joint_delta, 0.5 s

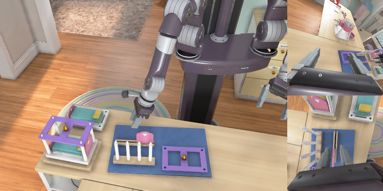R joints 34 8 62 81 -48 22 -85, 361 -461 151, 4 -37 -93, -100 -8 -1, 32. L joints -2 -6 52 117 -44 -45 -144, 449 69 268, 67 -52 -53, -41 -85 32, 94. Torso joints 731. Base. Camera 1100 -484 1007, -72 6 -69, 8 100 0

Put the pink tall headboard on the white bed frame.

R412530522453544572662497 B500500500
